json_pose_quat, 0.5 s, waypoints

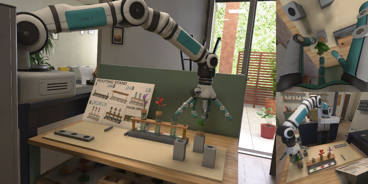R 661 -387 1032, -1 0 -100, 92 40 -1, 61, tips 0 -38 147, 113 -37 129, 23 32 147, -23 31 146, -113 -37 129. Base. Camera -370 -660 1282, 85 51 -15, 52 -85 6
{"arm": {"position": [0.661, -0.387, 1.032], "rotation": [0.002, -0.549, -0.836, 0.002], "gripper": 0.061, "thumb": [0.000, -0.038, 0.147], "index": [0.113, -0.037, 0.129], "middle": [0.023, 0.032, 0.147], "ring": [-0.023, 0.031, 0.146], "little": [-0.113, -0.037, 0.129]}, "base": [0.000, 0.000, 0.000]}

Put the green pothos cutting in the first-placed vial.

{"arm": {"position": [0.661, -0.388, 0.965], "rotation": [0.001, -0.549, -0.836, 0.002], "gripper": 0.043, "thumb": [0.000, -0.029, 0.147], "index": [0.112, -0.037, 0.129], "middle": [0.017, 0.024, 0.147], "ring": [-0.017, 0.024, 0.146], "little": [-0.112, -0.037, 0.129]}}
